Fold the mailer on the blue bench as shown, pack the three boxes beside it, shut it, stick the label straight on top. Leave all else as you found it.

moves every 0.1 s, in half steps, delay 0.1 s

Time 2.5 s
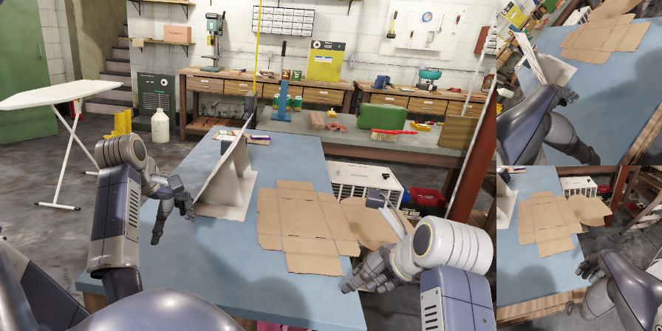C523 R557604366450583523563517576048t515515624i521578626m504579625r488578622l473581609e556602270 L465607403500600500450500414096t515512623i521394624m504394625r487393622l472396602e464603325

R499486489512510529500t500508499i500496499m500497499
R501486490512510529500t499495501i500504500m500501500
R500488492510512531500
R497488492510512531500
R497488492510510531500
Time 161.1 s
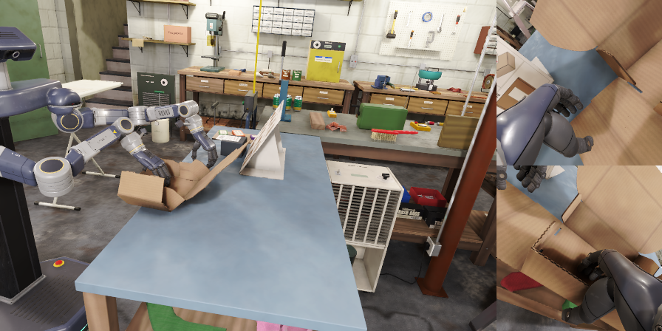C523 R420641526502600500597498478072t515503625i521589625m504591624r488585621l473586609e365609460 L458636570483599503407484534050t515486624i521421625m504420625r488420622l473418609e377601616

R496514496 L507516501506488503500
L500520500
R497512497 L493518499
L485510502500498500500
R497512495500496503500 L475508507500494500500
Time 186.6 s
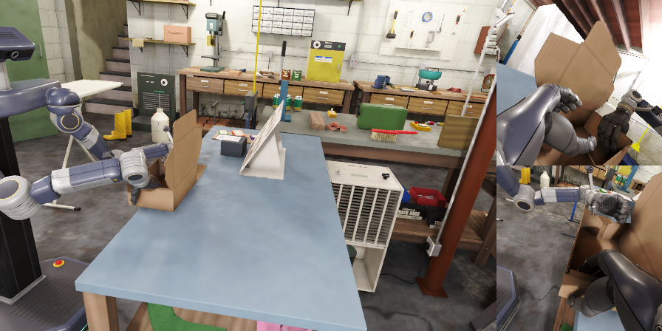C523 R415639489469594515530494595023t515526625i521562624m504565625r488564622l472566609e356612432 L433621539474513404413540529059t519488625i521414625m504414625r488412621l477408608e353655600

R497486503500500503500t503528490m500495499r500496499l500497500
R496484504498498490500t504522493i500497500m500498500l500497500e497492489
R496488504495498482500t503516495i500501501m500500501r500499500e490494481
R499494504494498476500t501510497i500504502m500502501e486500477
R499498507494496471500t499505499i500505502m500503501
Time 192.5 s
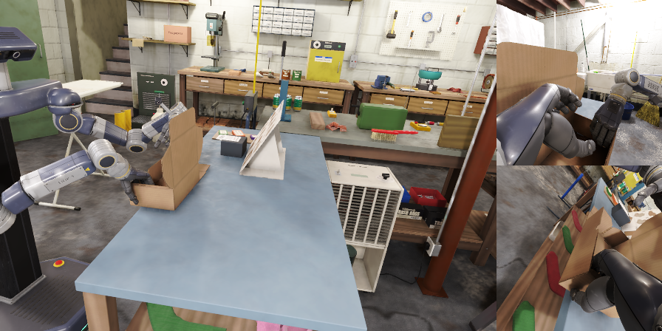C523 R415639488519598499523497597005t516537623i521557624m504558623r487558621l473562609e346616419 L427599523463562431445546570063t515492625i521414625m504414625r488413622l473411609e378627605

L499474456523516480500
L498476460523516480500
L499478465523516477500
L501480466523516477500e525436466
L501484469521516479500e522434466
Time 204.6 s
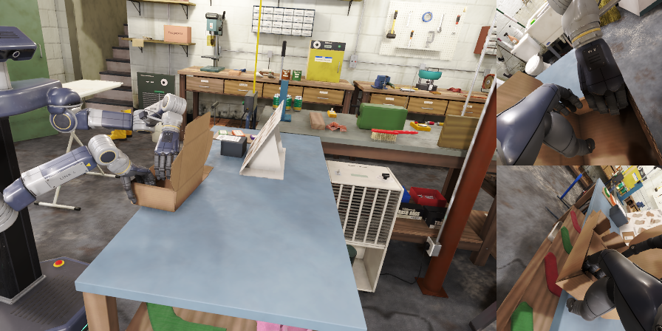C523 R416634489518598499524496597046t515516624i521578625m504577625r487577622l472580609e347613420 L434617502499600502497498600056t515489625i521419626m504417626r488418622l473416609e394598582

R499428501502510510500l501507498 L509496583504464504500t500493499i500504499m500503499e478494569
R499446504503518505500m500507499e509464502 L509496583504464504500t500498500i500501500m500501500l500501500
R498470509504526504500l500502500e497474492 L509496583506464503500t500494499i500504499m500503499
R494486510504532501500l500502499e495490493 L509498583504464501500t500501500i500499500m499500500
R492496512503536500500e492500491 L509500583503464503500
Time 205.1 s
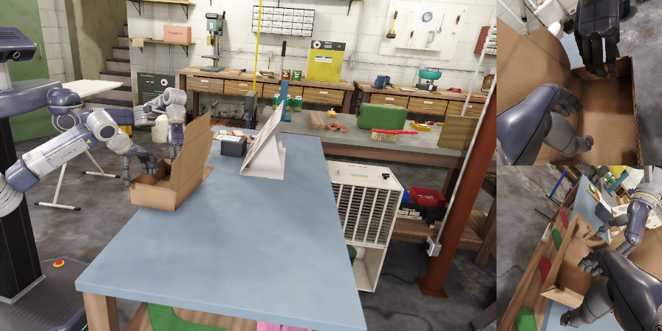C523 R416618490511599500538496592085t515496624i521596625m504597625r487597622l473596607e350603421 L438616526494600505463493592048t515485624i521422625m504421625r488420622l472418609e388597601

R494498513504536498500e495496493 L510502579504464504500m500499500
R495500514503536500500e495494493 L513506576506464503500
R495500512503536500500e498488496 L517510571506464503500
R494500513503536500500 L522516568504464504500
R495502514506536500500 L529522561504466504500
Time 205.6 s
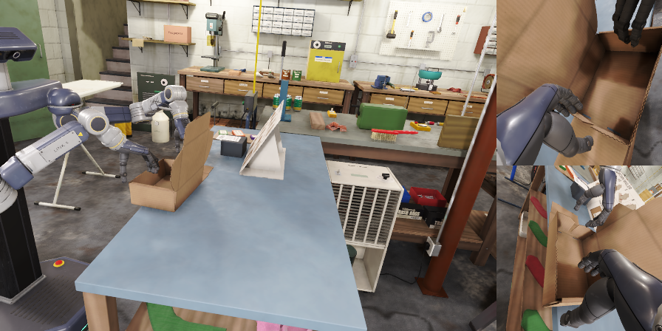C523 R415618494511599499567493574085t515496624i521596625m504597625r487597622l473595607e349601418 L442617548490599506433488573049t515485624i521421625m504421625r488420622l472418609e380597613

R497504516506536500500 L536530553506466503500
R498508517503538500500 L544538547506464503500
R501510520503538500500 L551542542506464503500
R503514521504536501500 L553544537506464503500
R504518522503536500500 L552546535504466501500e513502482
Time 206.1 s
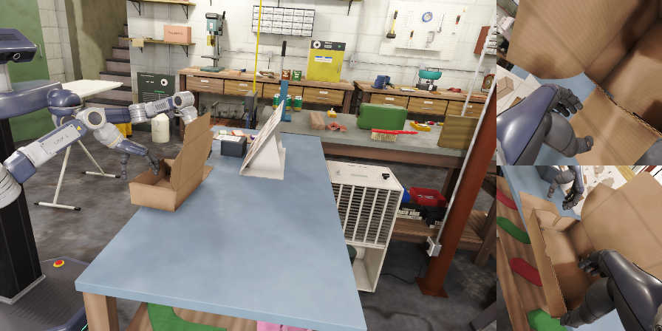C523 R415620499511599499589491545085t515496624i521596625m504597625r487597622l473595607e351598421 L453627563484599506413483546049t515485624i521421625m504421625r488420622l472418609e379599614

R507520522504536498500 L544538529504470501500
R506520524504536498500 L532528521504478501500
R506522524503536500500 L516514512503488500500
R507522525503536500500 L503502503
R507522525504536501500
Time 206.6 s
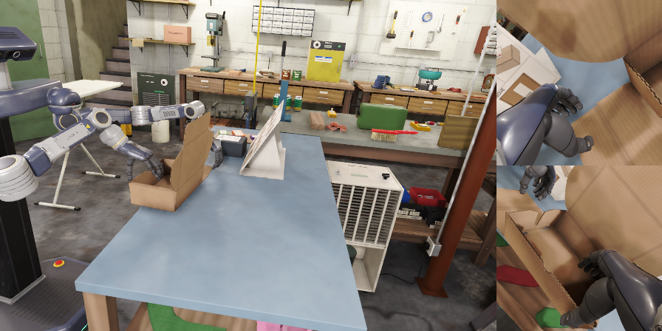C523 R417625505511599499599489512085t515496624i521596625m504597625r487597622l473595607e358596431 L464636570480598505405480523049t515485624i521421625m504421625r488420622l472418609e382599610

R507524522504536501500e521500548
R504536517503530505500e517506542
R502546513502524513500e512518535
R499546507504516514500e509518526
R496542504502510510500
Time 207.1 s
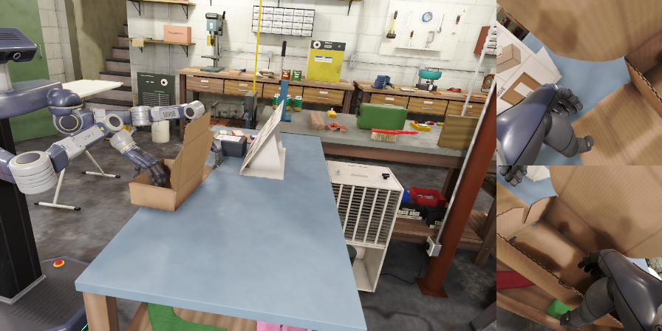C523 R419635511505600499598495481085t515496624i521596625m504597625r487597622l473595607e363598443 L464636570481598505405480523049t515485624i521421625m504421625r488420622l472418609e382599610

R496532502
R496520499
R496514499501500501500
hold
Rt500501500
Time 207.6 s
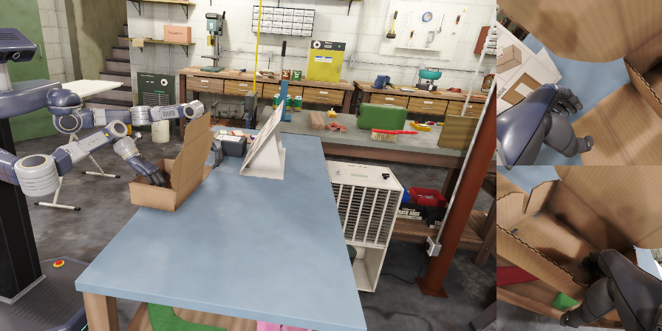C523 R419641512502600500597498476086t515496624i521596625m504598624r487597622l473595607e363601445 L464636570481598505405480523049t515485624i521421625m504421625r488420622l472418609e382599610

Rm500499502
hold
hold
R497512497m501499502 L500498497
hold
L500498497
Rl499502499
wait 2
Ri500494500m500495501r500496500l500496502 L499504499
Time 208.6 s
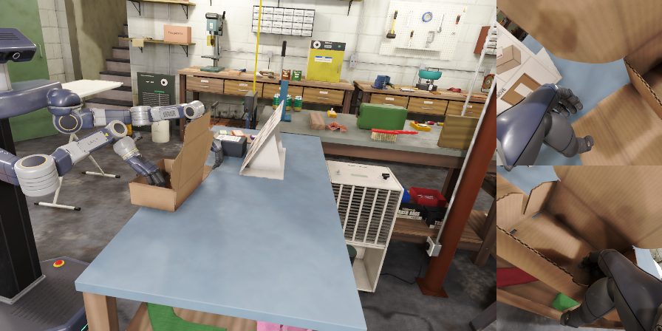C523 R419641512503600500597497476085t515497624i521596625m504597625r487597622l473595607e363601445 L464636570481598505405480523049t515485624i521421625m504421625r488420622l472418609e382599610

Rm500495500 L500512500
Ri500494500 L499518501
Rm500494500r500496500 L496520502
Rm500494501 L490514502
R494512497500498506500t500507501i500495501m500497501r500494500l500497501 L486508504e489502512
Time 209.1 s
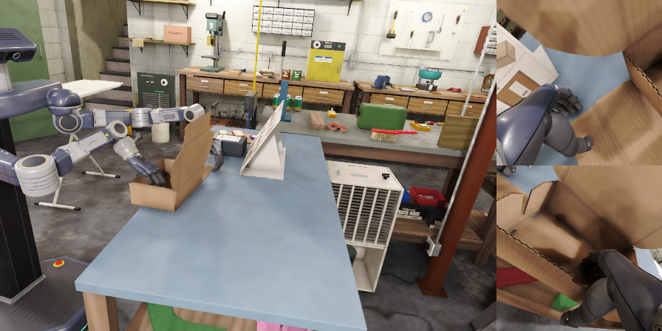C523 R419641512503600500597497476081t515497624i521591625m504596624r487591622l473591608e363601445 L464639570481598505405481523049t515485624i521421625m504421625r488420622l472418609e382602610

R494512497500496506500t500508501 L478510507500496500500e487502518
R496512496500494506500m500496501 L472510510500492503500i500501501
R494512495500492506500i500495500 L468508512502490504500
R494512495500490506500t500502500 L467510513502488504500
R495512493500490506500t500502500i500495500r500499500 L465510515502488504500i500504500
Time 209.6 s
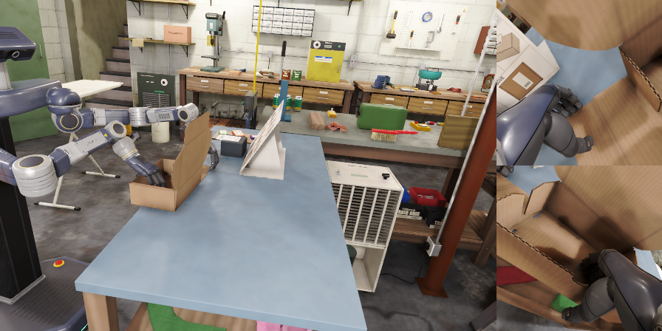C523 R419641511503600499598497481072t515504625i521589626m504594625r487587622l473588609e363601444 L458639572482598503403482517051t515486624i521418626m504419625r488420622l472418609e378602615

R495512493502490507500t500502500m500497500r500498500l500499500 L467508513502488504500
R495514493500492506500t500503500i500495500m500497500l500498500 L478500510502490504500i500505500m499502500
R496516496r500498500l500497500 L493488505502494504500m499502500
R496516496500498506500t500503500i500496500m500497501r500498500 L501480501i500504500m499502500
R496518496t500503499i500495500m500497500r500497500l500498500 L505478497i499500500m500502500
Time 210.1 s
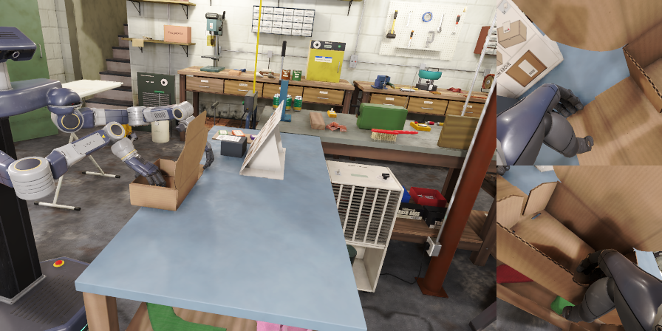C523 R418641511503600500599497487066t516507625i521586625m503591625r487584622l473585610e362601441 L453638575481598502402481509049t515486624i521422626m504421625r488420622l472418609e374603619

Li500498500m501500500
Rt499503499i500494500m501496500r500497500l500498500 L501496496
Rt499504500i500492500m501494501r500496500l499496500 L500498497m500499500
Rt499503500i500493500
Rt499499500i500494500 Lt500504500i500496500m500496500r500496500l500496500
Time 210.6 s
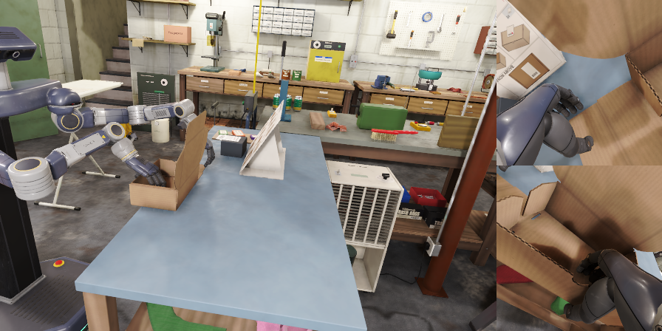C523 R419641511503600500599497487060t516511624i521584625m504589625r487580622l473581610e362602441 L454636574481598502402480509049t515486624i521421626m504421625r488420622l472418609e376601618

Ri500495500m500496500 L494492495491500498500t500507500i500493500m500493500r500493500l500493500
Rt499497500i500496500 L489486488481502497500e489506512
Rt500497500 L485482481473506497500
L482478476469508496500
Rm500497501 L480478474466508496500
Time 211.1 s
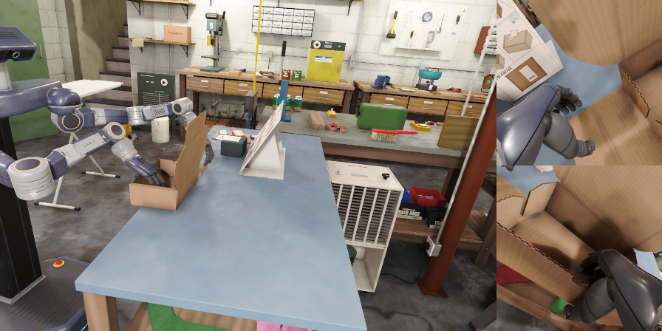C523 R419641511503600500599497487063t515509624i521584625m504588625r487579622l472580610e362602441 L452633571482598487402484515062t515492624i521414626m504414625r488413622l472411609e373603621

L482478476464506495500
Rt499499500i500496500 L482478476464506495500
L480478474466508496500
L481480473466508496500
L481480473464508495500e482542500
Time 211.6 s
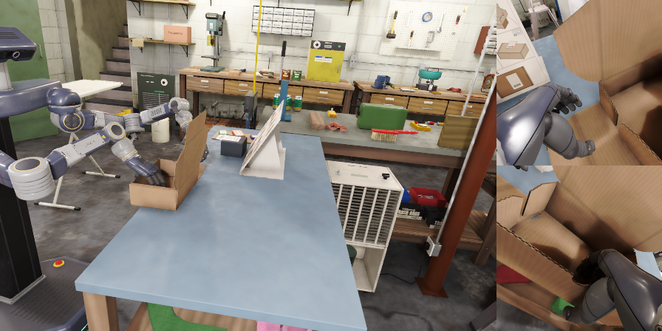C523 R419641511503600500599497487064t515507624i521584625m504588625r487579622l472580610e362602441 L447626563484589457403495526063t515492624i521414626m504414625r488413622l472411609e367614623

Ri500497500 L480482474464508495500e483540498
L482482476466508496500
L482482476464506498500
L483482474464506495500
L483484474464508495500
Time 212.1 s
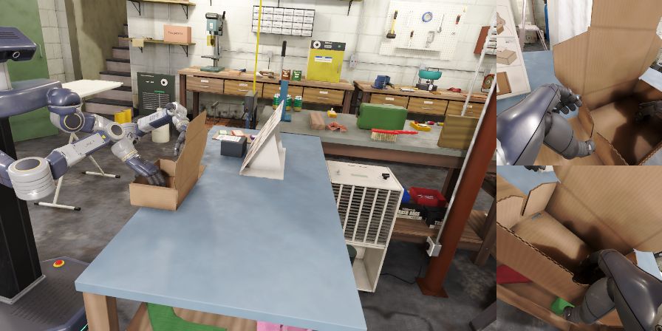C523 R419641511503600500599497487064t515507624i521584625m504588625r487579622l472580610e362602441 L442621555484570430405509531063t515492624i521414626m504414625r488413622l472411609e363626622

L484486475466508496500
L486488477466508496500
L486490477466508496500
L489496477466508496500
L490498478464506495500e487542470
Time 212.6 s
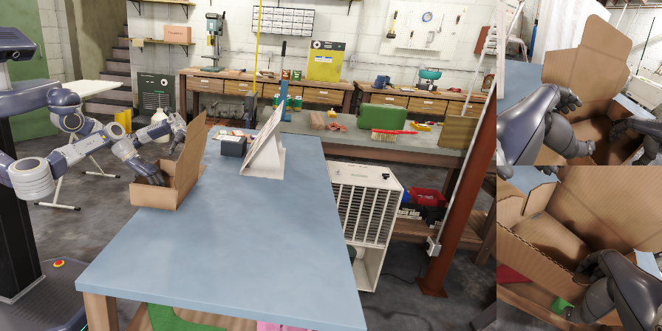C523 R419641511503600500599497487064t515507624i521584625m504588625r487579622l472580610e362602441 L438616548480544413409524533063t515492624i521414626m504414625r488413622l472411609e359639615

L492502479464506495500
L490506481467508498500
L493510483473506503500
L495512488479504508500
L494512492490502515500
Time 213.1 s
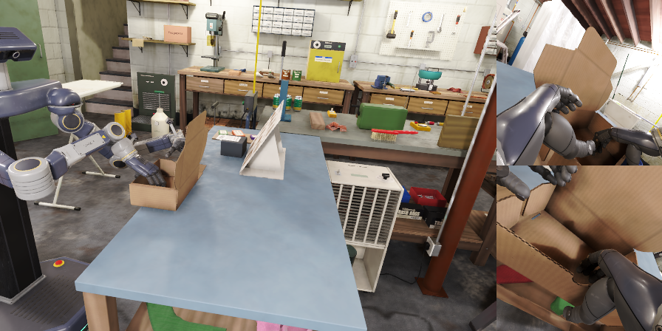C523 R419641511503600500599497487064t515507624i521584625m504588625r487579622l472580610e362602441 L436617543475517405411534529063t515492624i521414626m504414625r488413622l472411609e356650606

L490514496498500517500
L489520498500500500500
L490524496499500483500
L492522491499500486500l496501500
L495520485501500493500l495501501
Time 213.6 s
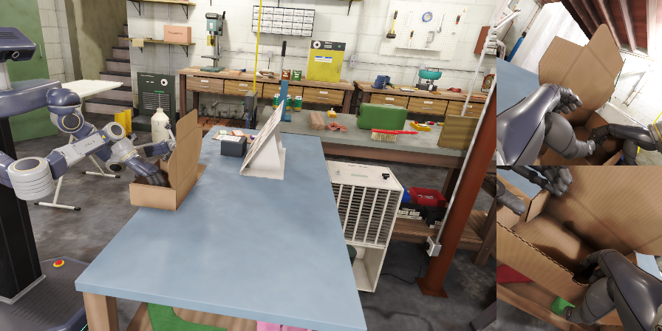C523 R419641511503600500599497487065t515507624i521584625m504589625r487579622l472580610e362602441 L434620543475513404411537528062t516492624i521414626m504414625r488413622l477410609e352654603

L498520482l494501501
L499520483t495504500l493501501
Lt493505500l492502501
Rt500498500i500505500m500500501r500508500l500503500 Lt492506499l492501501
Rr500511500l500511499 Lt491506499l490502501
